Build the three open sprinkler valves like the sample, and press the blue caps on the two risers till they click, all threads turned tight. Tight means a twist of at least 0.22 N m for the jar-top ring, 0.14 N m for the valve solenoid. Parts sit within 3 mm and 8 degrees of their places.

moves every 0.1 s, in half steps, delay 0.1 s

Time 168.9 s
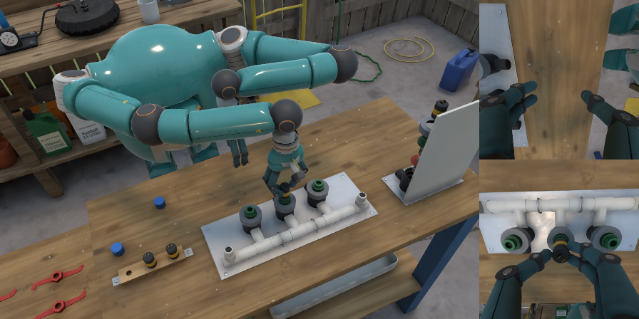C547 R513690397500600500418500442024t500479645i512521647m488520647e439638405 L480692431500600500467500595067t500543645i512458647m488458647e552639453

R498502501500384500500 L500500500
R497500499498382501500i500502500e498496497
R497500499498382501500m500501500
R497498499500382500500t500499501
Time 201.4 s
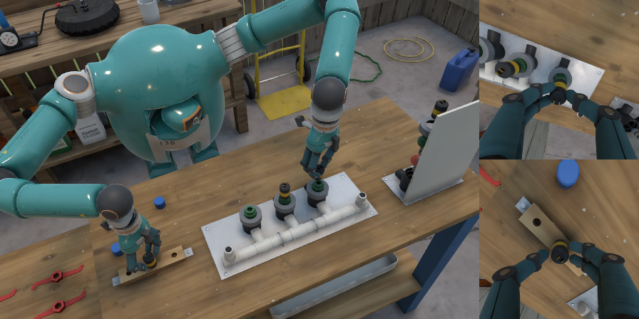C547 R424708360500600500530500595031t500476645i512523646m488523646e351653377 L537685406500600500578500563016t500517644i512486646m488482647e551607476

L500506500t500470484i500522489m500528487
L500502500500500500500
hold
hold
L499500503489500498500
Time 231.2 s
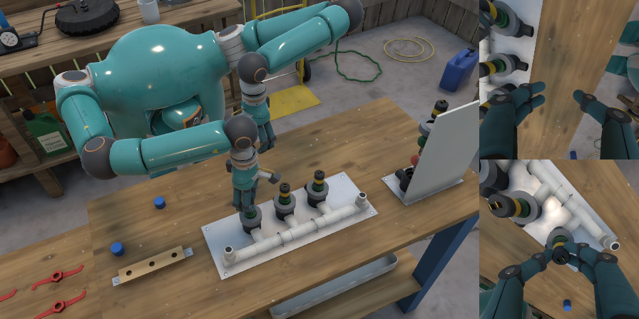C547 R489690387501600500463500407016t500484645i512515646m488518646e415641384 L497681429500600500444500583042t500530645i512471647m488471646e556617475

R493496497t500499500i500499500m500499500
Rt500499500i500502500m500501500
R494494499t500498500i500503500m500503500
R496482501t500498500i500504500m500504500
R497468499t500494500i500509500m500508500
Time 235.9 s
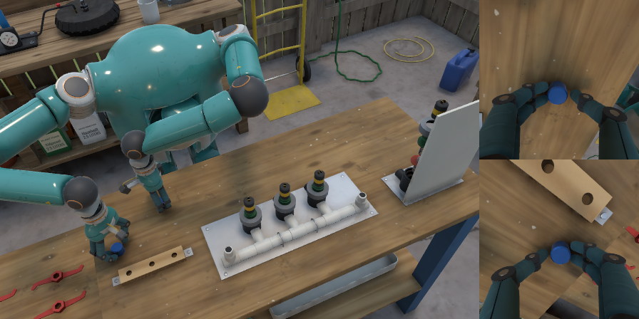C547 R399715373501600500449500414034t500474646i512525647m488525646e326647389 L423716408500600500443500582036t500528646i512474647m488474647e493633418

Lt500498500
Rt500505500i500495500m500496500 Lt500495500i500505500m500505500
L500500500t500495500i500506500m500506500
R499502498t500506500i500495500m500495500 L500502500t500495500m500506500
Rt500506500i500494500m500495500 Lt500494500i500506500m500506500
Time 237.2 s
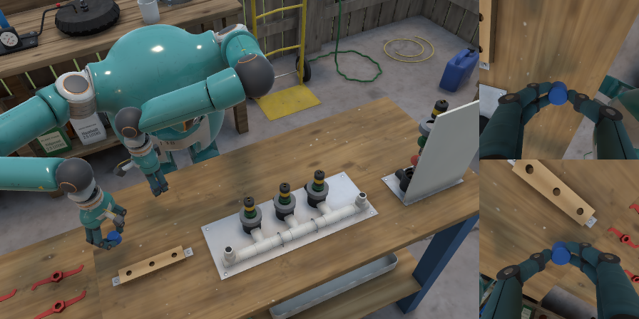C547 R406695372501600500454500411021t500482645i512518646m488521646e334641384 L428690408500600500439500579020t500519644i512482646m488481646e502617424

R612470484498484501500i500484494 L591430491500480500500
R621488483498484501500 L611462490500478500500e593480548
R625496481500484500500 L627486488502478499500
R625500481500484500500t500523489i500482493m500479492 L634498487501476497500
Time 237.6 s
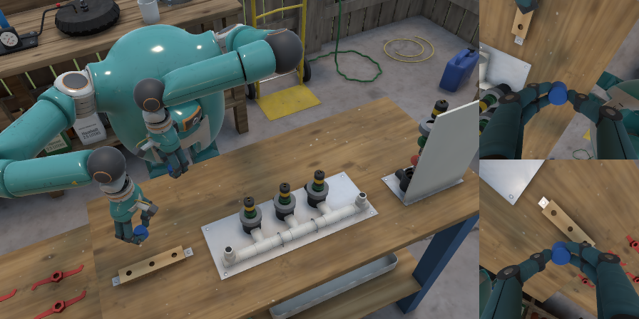C547 R430689368500600500466500406021t500482645i512518646m488521646e360643374 L449677406499600500427500569020t500519644i512482646m488481646e522612434

R625502481499484498500t500526487i500480492m500477491e623498489 L635502486499476498500
R623502482499484498500t500529484i500478490m500475489 L635500486499476498500
R621502483499484498500t500531484i500477490m500473489 L636500487502476499500e576510572
R606504486499486498500t500530484 L635500488502476499500e566506576
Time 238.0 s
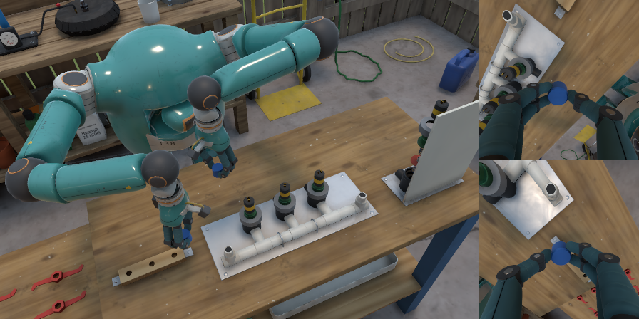C547 R457690364499600501477501403020t500482644i512518646m488521646e388642374 L479677403500600500416500554020t500519644i512482646m488481646e541615449

R585508486497488499500m500473488 L635500486499476498500
R557514491499492498500 L634502487499478498500
R534512494499494498500t500528486i500479491m500475489 L635498486499476498500
R517516496t500525488i500481493m500477491 L635500486500476500500
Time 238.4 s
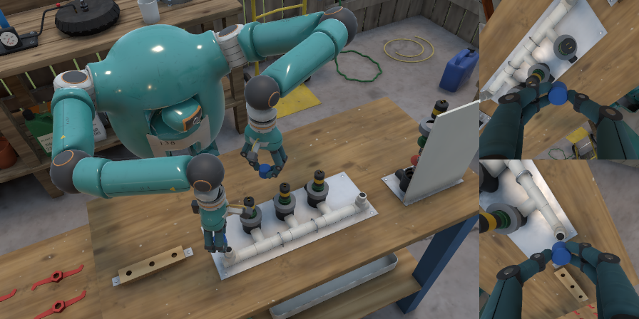C547 R474692362500600500485500401020t500482644i512518646m488521646e402643378 L509677401500600500408500539020t500519644i512482646m488481646e552619464

R506516498t500521490i500484494m500480492 L635500486500476500500e523510545
R499512498 L634500487499476498500e516506535
R497506499t500521491 L634500487499478498500e512510521
L629514487500480500500e508514509
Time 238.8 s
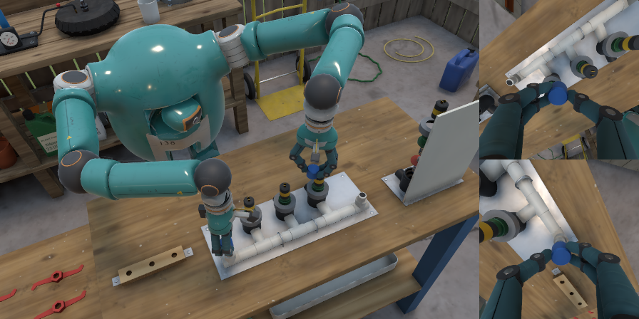C547 R475694361500600500486500401021t500482644i512518646m488521646e403644378 L538677398499600500402500521020t500519644i512482646m488481646e556621472

L620532488502482499500
L593548490499484498500
R500500500 L562562492499488498500
L531556496499492498500
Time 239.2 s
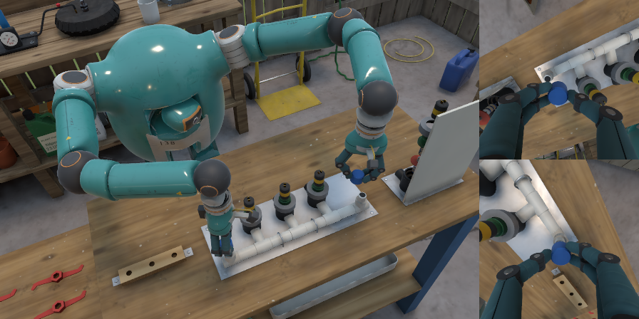C547 R475695361500600500486500401021t500482645i512518646m488521646e402644378 L562685397499600500400499508020t500519644i512482646m488481646e558627471

L511544498
L502528499499498498500
L499518498
L498510501
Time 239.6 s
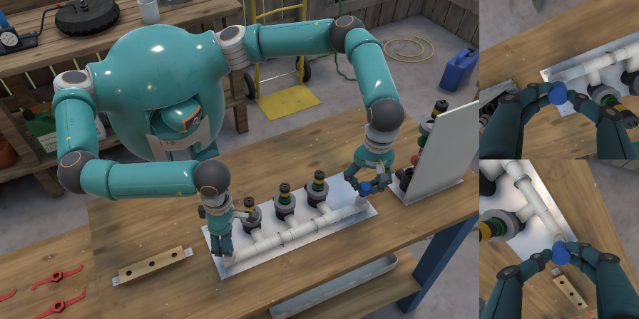C547 R475695361500600500486500401021t500482645i512518646m488521646e402644378 L565694396500600500400500506020t500519644i512482646m488481646e558629470

L500506500
L500502500
hold
hold
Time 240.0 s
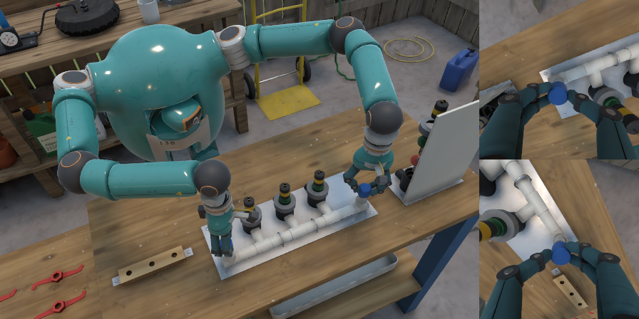C547 R475695361500600500486500401021t500482645i512518646m488521646e402644378 L565695396500600500400500506020t500519644i512482646m488481646e558630471

L500500500
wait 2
R503502501497500502500 L501502504
R506504501495500503500 L501506509501500497500
R504512502 L503512508
R501518502 L501520502
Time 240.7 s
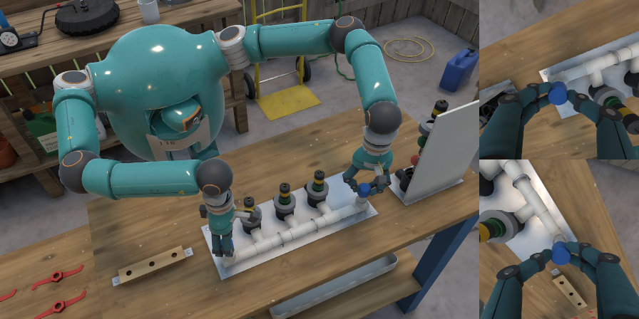C547 R475695362498600498486498401021t500482645i512518646m488521646e404645378 L565696397501600500400501506020t500519644i512482646m488481646e559630472

R500524500 L500524500
R500522500 L500522500
R500520500 L500520500
R500516500 L500516500
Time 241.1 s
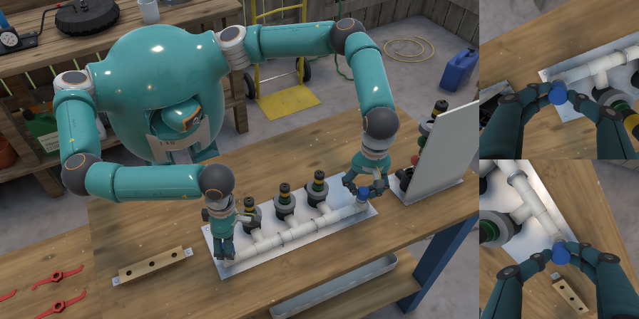C547 R475700362498600498486498401021t500482645i512518646m488521646e403647378 L565701397501600500400501506020t500519644i512482646m488481646e559632471

R500514500 L500514500
R500510500 L500510500
R500512500 L500512500
R500514500 L500516500
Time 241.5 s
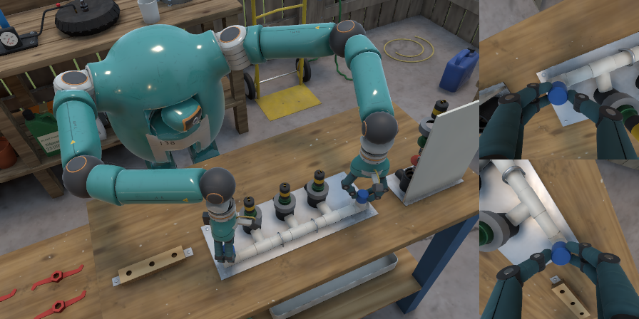C547 R475703362499600498486498401021t500482645i512518646m488521646e403648378 L565703397501600500400501506020t500519644i512482646m488482646e559633471

R500520500t500524489i500482493m500477491 L500522500t500470485
R500526500501500502500t500527487i500479492m500475490 L500526500
R500528500t500530484i500477490m500473488 L502528499
R499530498t500530483i500476490m500475490 L502530499t500470484
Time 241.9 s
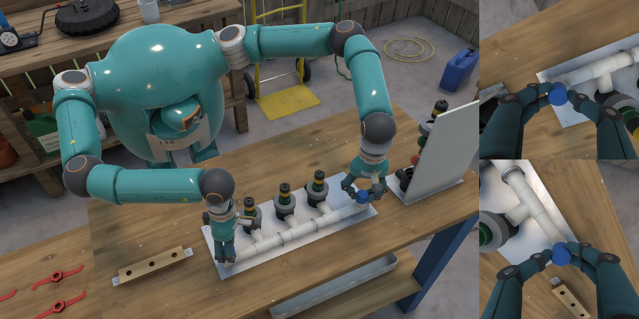C547 R475703362499600497486497401020t500482644i512518646m488521646e404649378 L565704397502600499400502506020t500519644i512482646m488482646e559633471

R501530497
hold
R499516498 L503520501
R499506498 L503508501
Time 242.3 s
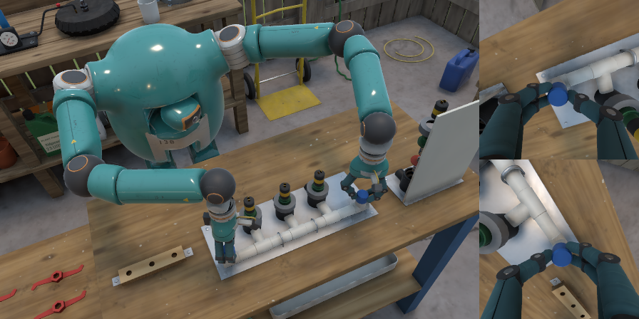C547 R476704362499600497486497401019t500484643i512518646m488522646e404649378 L565704397502600499400502506020t500519644i512482646m488482645e559633471

R499498498 L502500499
R499492498 L500496500
L500494500
hold
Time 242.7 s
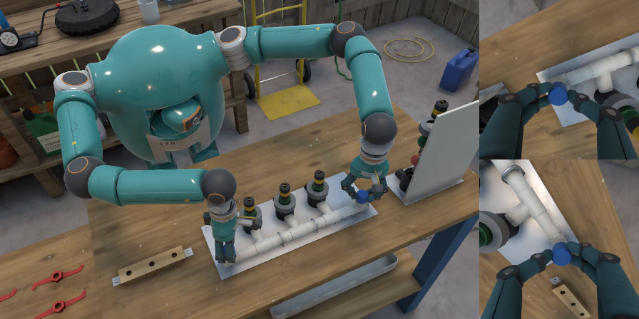C547 R476703362498600498486498401020t500483644i512518646m488522646e404649378 L565703397502600500400502506020t500519644i512482646m488482646e559633471

hold
R499498498t500523489i500482493m500480493 L500498500t500476489i500519493m500520493
R499500498t500508497i500494498m500493498 L500500500t500491497i500507498m500507498
Rt500499500i500501500m500501500 Lt500501500i500499500m500499500
Rt500498500i500502500m500502500 L500498500t500502500i500498500m500498500
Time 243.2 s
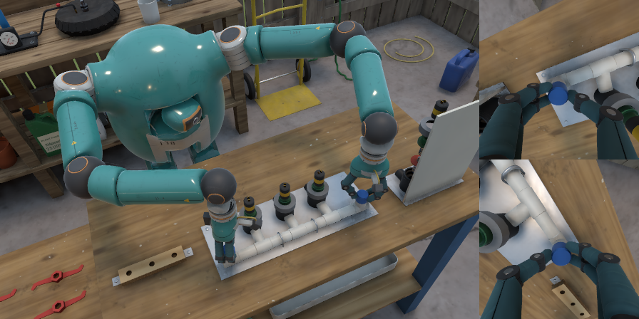C547 R476703362498600498486497401022t500481644i512518646m488522646e404649378 L565703397502600500400502506022t500520645i512482646m488481646e559633471

R498486501t500498499i500503500m500504500 L500484500t500503500i500497500m500497500e497488499
R498468501t500498499i500504500m500504500 L501468502t500503500i500496500m500496500
R497446502t500490500i500511500m500508500e501464502 L501446504t500509500i500490500m500490500
R495434506t500490501i500510500m500505500 L501434509m500491500
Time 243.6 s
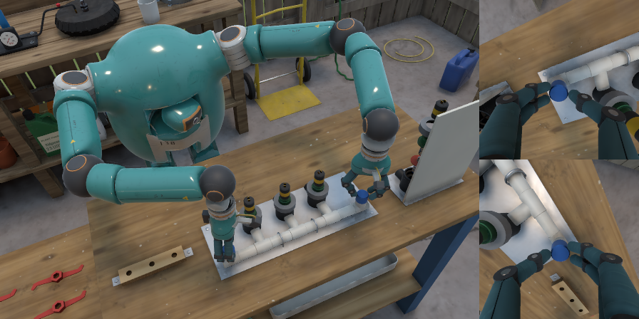C547 R475698362498600498486498401028t500478644i512522646m488526646e404645378 L565698397501600500400501506029t500524645i512478646m488477646e559629472

R481424515i500507500 L506422523
R465428526502500499500 L509426542
R445444540 L513444569
R429468553502500499500e423476482 L516470588
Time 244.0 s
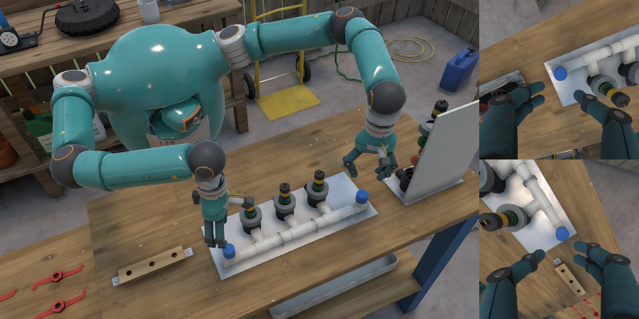C547 R470682366499600498486498401044t500469645i512530646m488530646e396637377 L566682404501600500400501505045t500531645i512470647m488470647e560624481

R424492559e418478486 L520490593
R429506553504500499500e424488491 L518502584501500502500
R448516538 L513512559
R471520522 L508520533
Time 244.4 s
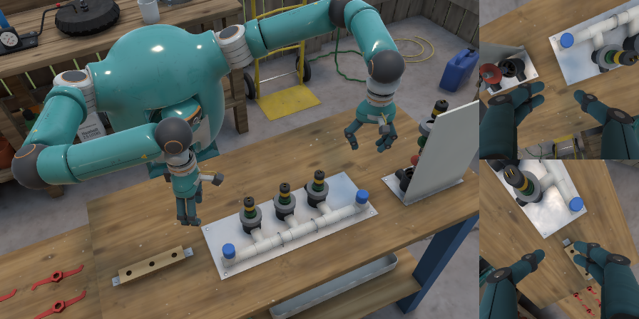C547 R455680377500600499486499401044t500469645i512530646m488530646e380635374 L570680423501600499400501505045t500532645i512470647m488469647e561624498

R490514510 L505514514
hold
L500500500
hold
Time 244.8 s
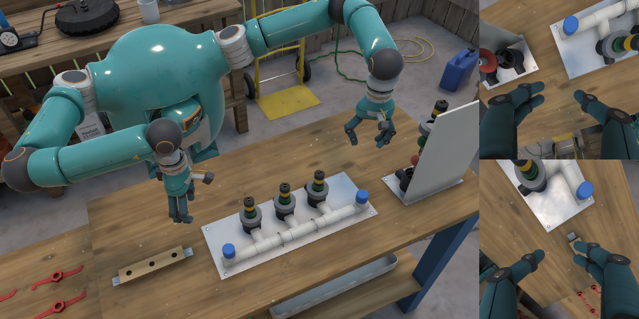C547 R452682379500600500486500401044t500469645i512530646m488530646e379636374 L571682426500600500400500505045t500532645i512470647m488469647e562624500

hold
hold
hold
hold
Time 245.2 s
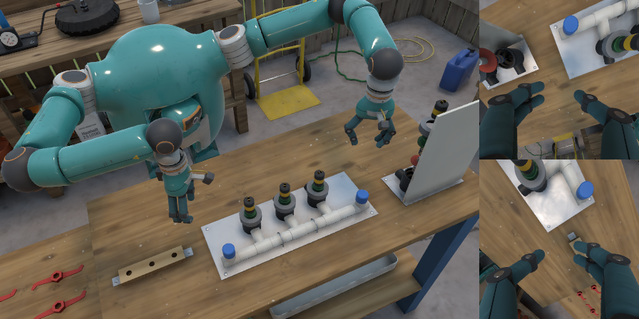C547 R452682379500600500486500401044t500469645i512530646m488530646e379636374 L571682426500600500400500505045t500532645i512470647m488469647e561624500

hold
hold
hold
hold
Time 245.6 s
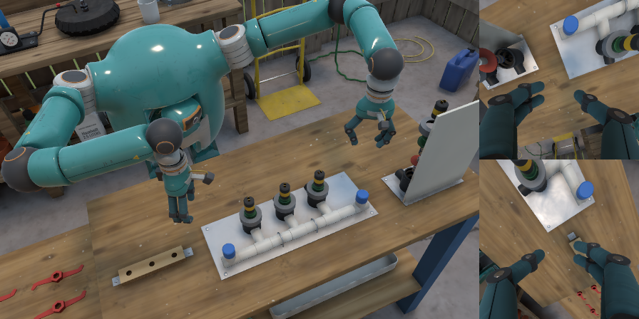C547 R452682379500600500486500401044t500469645i512530646m488530646e379636374 L571682426500600500400500505045t500532645i512470647m488469647e561624500

done
